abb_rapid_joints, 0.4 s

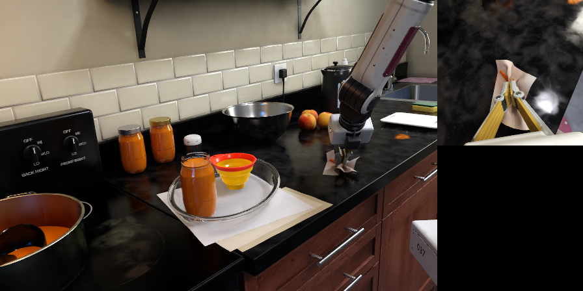R joints 44 11 141 -88 26 -51, 233 -376 23, -2 -60 -80, -100 3 0, 2. Camera 509 653 409, 7 -95 -30, -100 -5 -7
MoveAbsJ [44.1,11.0,141.3,-87.7,26.2,-51.1], vmax, fine, tool0;
g_MoveTo 2.2;

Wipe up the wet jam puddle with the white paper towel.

MoveAbsJ [39.9,7.1,133.4,-64.4,31.4,-73.7], vmax, fine, tool0;
g_MoveTo 5.4;
